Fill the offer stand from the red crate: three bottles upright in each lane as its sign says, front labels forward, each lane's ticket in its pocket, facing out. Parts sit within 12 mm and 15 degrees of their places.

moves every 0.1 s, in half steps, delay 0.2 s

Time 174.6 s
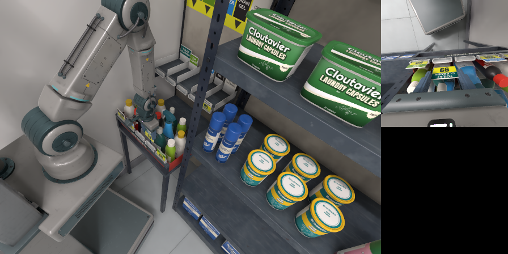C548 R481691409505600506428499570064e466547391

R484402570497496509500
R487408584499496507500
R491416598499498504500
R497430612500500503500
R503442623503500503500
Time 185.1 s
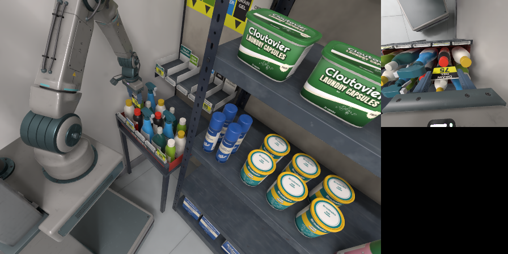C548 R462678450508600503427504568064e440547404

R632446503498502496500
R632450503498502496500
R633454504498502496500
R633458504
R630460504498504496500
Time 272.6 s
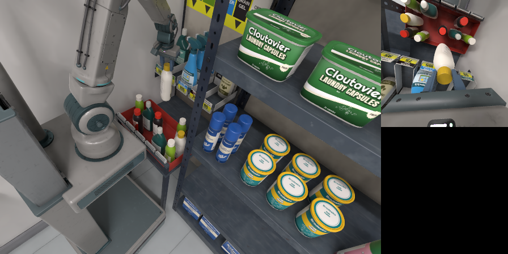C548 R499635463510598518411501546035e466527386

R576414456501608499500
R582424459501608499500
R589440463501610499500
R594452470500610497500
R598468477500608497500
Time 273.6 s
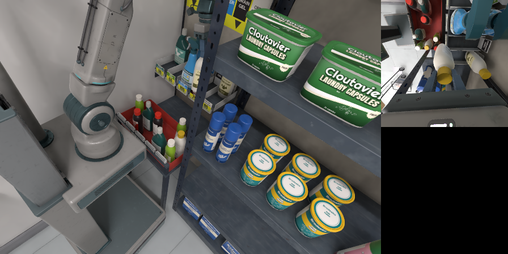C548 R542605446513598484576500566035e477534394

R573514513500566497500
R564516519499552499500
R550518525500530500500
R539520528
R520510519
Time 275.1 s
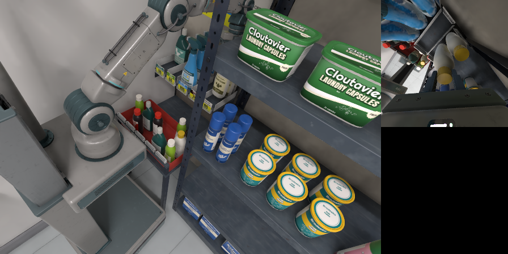C548 R566616454502598480600499509035e496555410

R504522504
R501512501
R500504500
R500504500500500500510
hold
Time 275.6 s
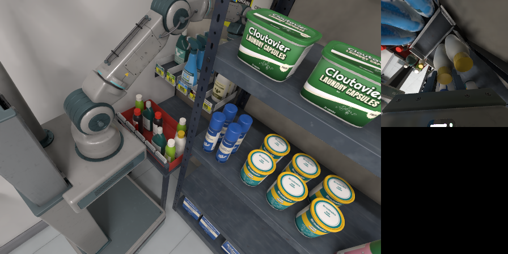C548 R567625455502598480600500509035e498557412

hold
R500500500
hold
hold
hold
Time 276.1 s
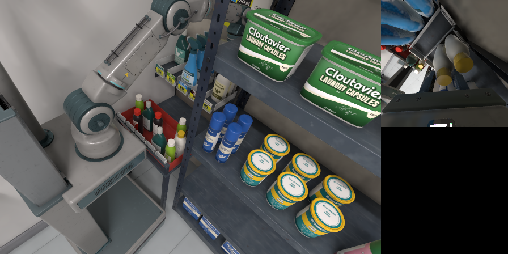C548 R567625455502598479600500509045e498558412

hold
hold
hold
hold
hold
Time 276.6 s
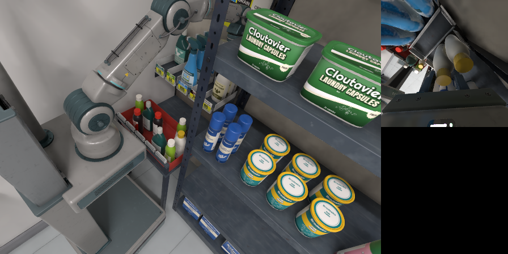C548 R567625455502598479600500509045e498558412

hold
R500486500
R500470500
R500450500
R497442497500500500497
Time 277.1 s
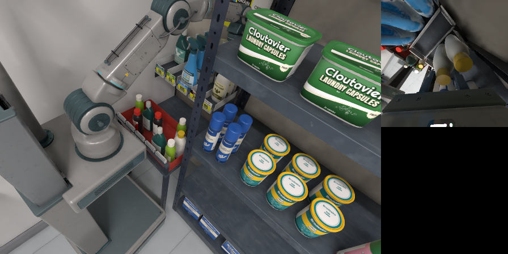C548 R567624455502598480600500509045e498558412

R485450489
R468468478501498499500
R449490469503498500500
R436508463504498501500e450434454
R428528457504498501500e449436449
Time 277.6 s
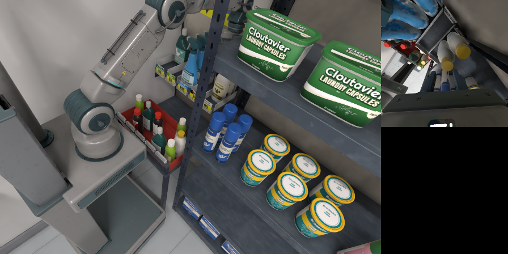C548 R563613452503598480600499510042e494552409

R423542453503496500500
R418556450503496500500
R415568451503496500500
R413578449
R412586448501498501500
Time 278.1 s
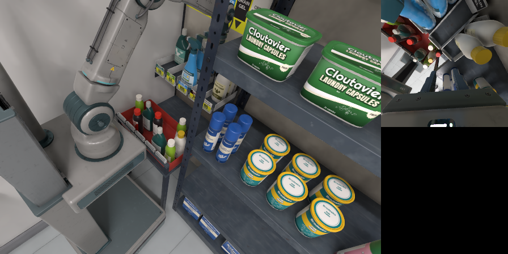C548 R544623441503599484599499512042e481537397

R412594451501498501500
R415598453
R416600455499498501500
R419602457
R424604459497500500500
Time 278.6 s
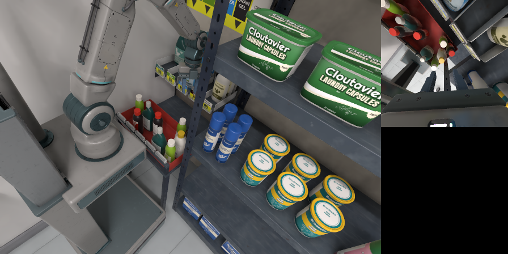C548 R523646429503599485599499514042e472531392

R429602461
R434598465497500500500e517528546
R439592468497502500500e519534553
R447586472496502499500e515540560
R452576475e509542563
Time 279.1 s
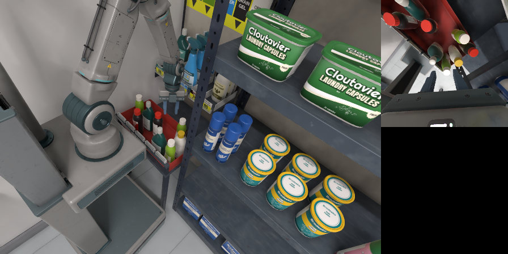C548 R504672419503599483599499515042e473535400

R461564480497500500500
R473550485
R486534492
R496518499500502500500
R500506500
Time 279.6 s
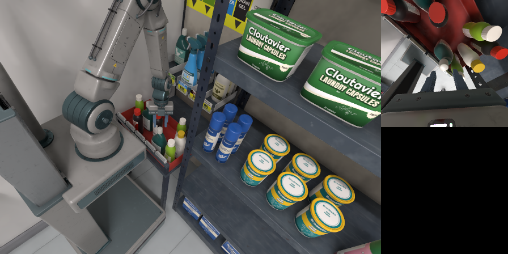C548 R494689414503598481599499514042e476546416

hold
hold
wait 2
R501512499
R501526499
R501536499
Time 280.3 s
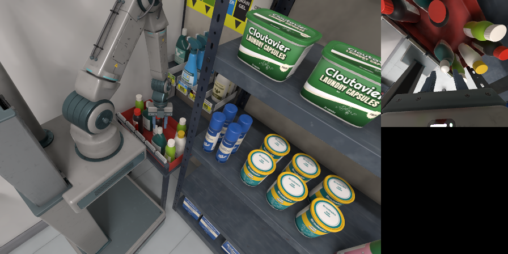C548 R494690414503598481599499513042e476547417

R501538501
R500532500
R500522500
R500510500
hold
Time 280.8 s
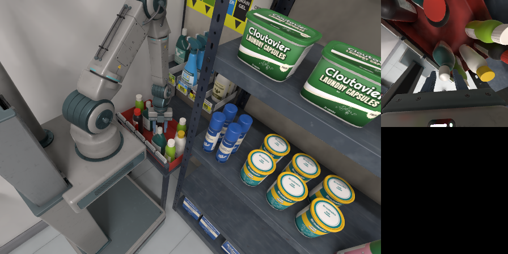C548 R495699414503598481599500513042e479554423

hold
R500500500500500500460
R500500500500500500460
R500500500500500500472
hold
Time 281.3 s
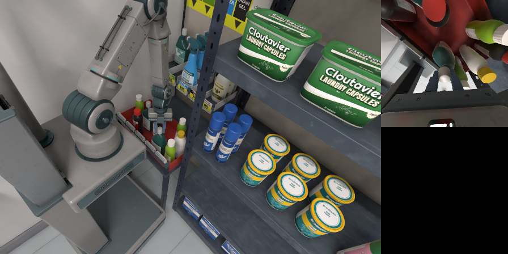C548 R495699414503598481599499513027e480555424

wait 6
R500502500
hold
hold
R500488500
R500472500
R500444500
R499418499
R500394500e457418414
R500380500e450414398
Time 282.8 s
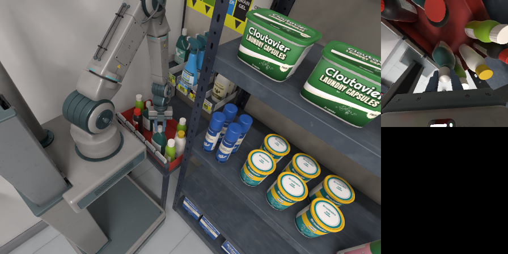C548 R495694414503598481599500513027e478551420

R500368500499500499500e439418386
R499364501499498499500
R499366516499484499500
R501372534500466500500
R502380557500444500500
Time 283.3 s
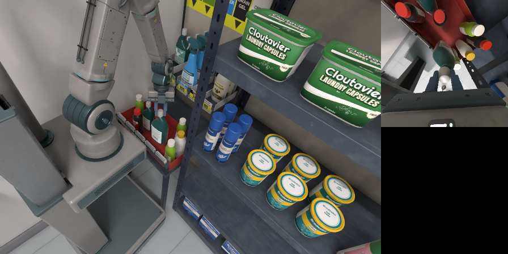C548 R494664414503598480599500513027e465530394

R501386569501430499500
R500394585501416499500
R499400595501406499500
R501408608500398500500
R500414615500394500500
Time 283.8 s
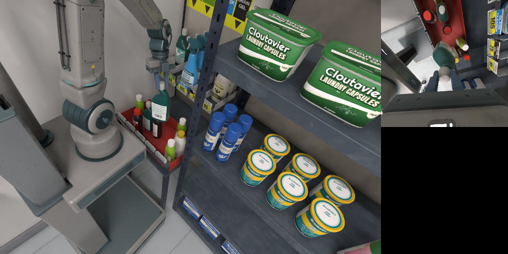C548 R494635428512598484581500559027e453523377

R500422623500392500500
R500430626501392499500
R502440630503392500500
R502448630501392501500
R504460630500392500500
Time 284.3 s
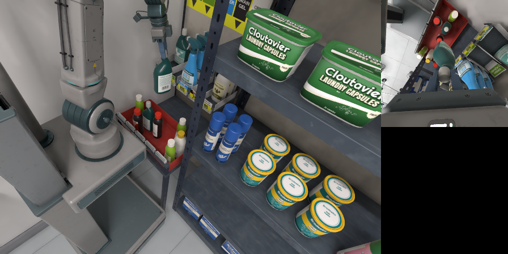C548 R494614457521598499503501600027e452524381

R506470629500392500500
R509480626501394501500
R511486620501396501500
R514494611503404500500
R516500600503414500500
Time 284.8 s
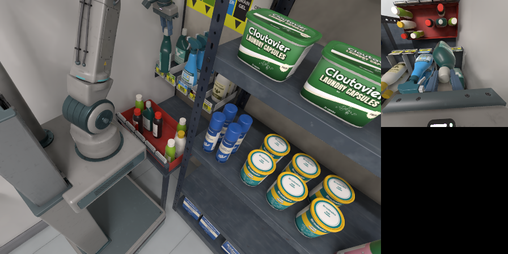C548 R495604492512598516416501554027e465533402

R520508587503430500500
R524512574503446500500
R529516557501468499500
R530516539
R520512519
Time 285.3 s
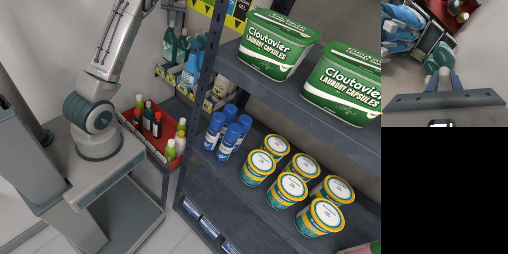C548 R499606513500598520400501497027e476547417

hold
hold
hold
hold
hold
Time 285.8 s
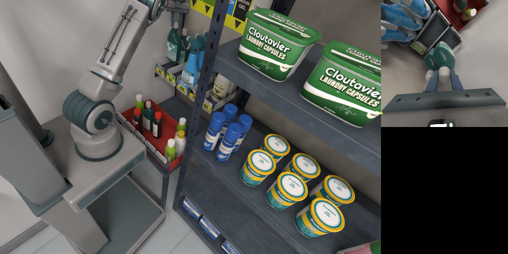C548 R503609519500598521400502492027e479553422

hold
hold
R500494497
hold
R500494497
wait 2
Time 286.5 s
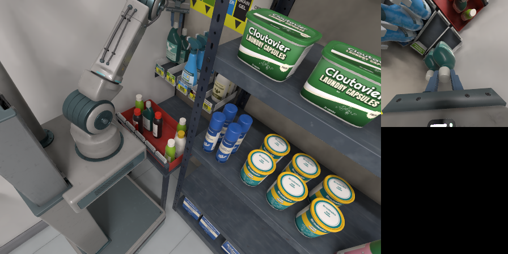C548 R503609519500598520400502492027e479553422

R504512498
R507528498
R508542500
R506544503
R504542504
R504536504
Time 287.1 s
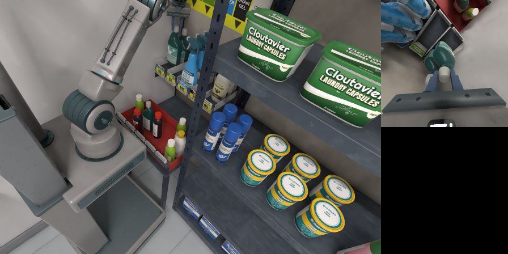C548 R504615519500598521400502492027e479554422

R506524503
R503512500
R501502499
R501506499500500500510
hold
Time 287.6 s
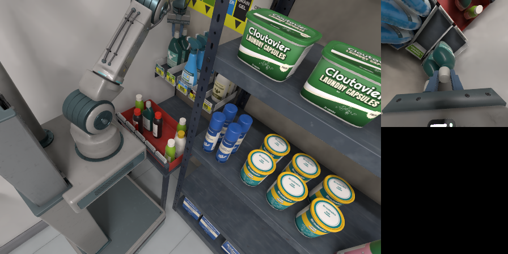C548 R505622520500598521400502492027e481556424

hold
hold
hold
R500504500
hold
hold
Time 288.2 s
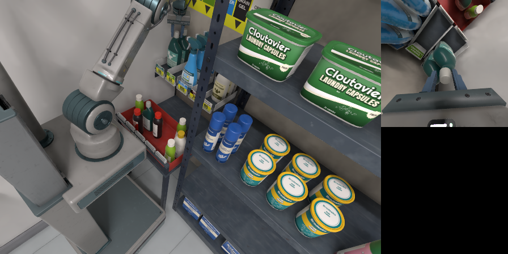C548 R505623520500598521400502492037e481556424

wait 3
R500500500
hold
hold
R500488500
R500472500
R500450500
R500440497500500500505
R495452485497500500500
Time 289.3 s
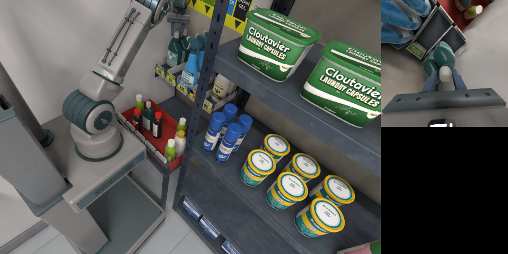C548 R505620520500598521400502492037e481556424

R489474471494500500500
R481500455490500499500
R477520446487500499500e496468469
R472542436484500499500
R471560432484500499500
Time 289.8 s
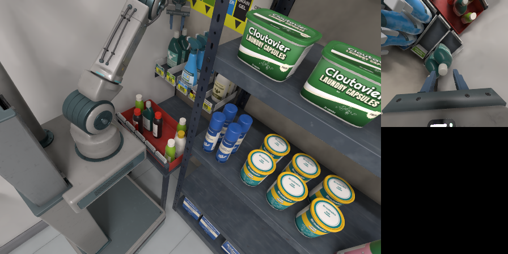C548 R503612515500598517400502492042e479551421

R465578426482500499500
R462590423480500498500
R461598422479500499500
R461604422479498499500
R459610424479498499500
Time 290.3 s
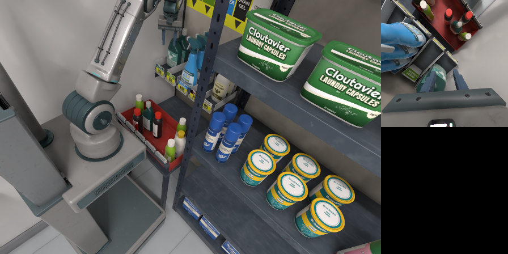C548 R495628498501600503400502492042e476545414

R458612425480498498500
R459612426480498498500
R462612429480498498500
R462610435482500499500
R465604440483500498500
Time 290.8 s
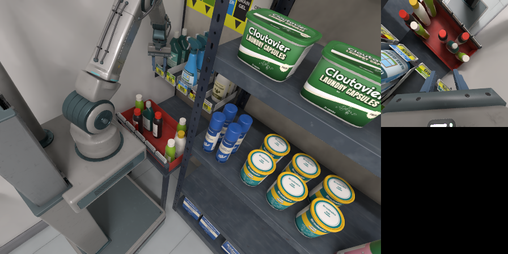C548 R485656479503599486400501490042e474546417

R468596446486498498500
R471586451487498499500
R476572461489498500500
R485556469492500500500
R491536483
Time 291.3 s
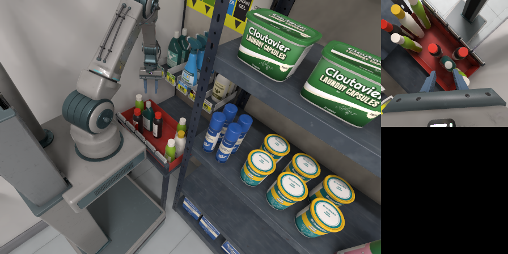C548 R477681464504596472401501489042e473556428

R497518494
R500506500
hold
hold
hold
